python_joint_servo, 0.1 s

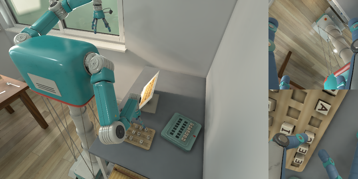R joints -46 32 5 133 32 -86 27, 93 -416 80, -1 0 -100, 93 -36 -1, 28, tips 0 -20 123, 95 0 110, 0 21 124, -93 0 111. L joints 113 23 -63 69 -71 107 -15, 418 -16 568, 0 0 -100, 0 -100 0, 126, tips 0 73 123, 73 0 123, 0 -73 123, -73 0 123. Torso joints 673. Base. Camera -476 -656 894, 70 30 -65, 39 -92 0
right.servo_j([-0.799, 0.561, 0.091, 2.320, 0.551, -1.500, 0.463])
right.gripper.move(0.028)
right.move_thumb(0.000, -0.020, 0.123)
right.move_index(0.095, 0.000, 0.110)
right.move_middle(0.000, 0.021, 0.124)
right.move_ring(-0.093, 0.000, 0.111)
left.servo_j([1.966, 0.402, -1.101, 1.211, -1.241, 1.872, -0.253])
left.gripper.move(0.126)
left.move_thumb(0.000, 0.073, 0.123)
left.move_index(0.073, 0.000, 0.123)
left.move_middle(0.000, -0.073, 0.123)
left.move_ring(-0.073, 0.000, 0.123)
torso.move(0.673)
base.move(0.000, 0.000, 0.000)

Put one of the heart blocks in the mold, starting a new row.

right.servo_j([-0.787, 0.528, -0.092, 2.405, 0.391, -1.538, 0.475])
right.move_index(0.097, 0.000, 0.108)
right.move_ring(-0.095, 0.000, 0.109)
